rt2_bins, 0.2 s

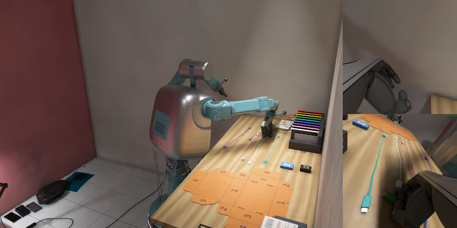R 554 -268 -4, 1 -24 -97, -100 -3 0, 0, tips 18 37 106, 20 50 108, 6 44 68. L 549 153 189, 57 -25 -79, -40 -92 0, 10, tips 17 -29 106, 17 -65 108, 6 -43 74. Base. Camera -854 -1411 804, 47 81 -34, 85 -52 -5

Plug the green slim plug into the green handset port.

0 129 128 128 128 128 166 255 128 128 128 128 128 128 128 128 128 128 128 128 128 128 128 227 128 128 128 128 128 128 128 128 128 128 128 128
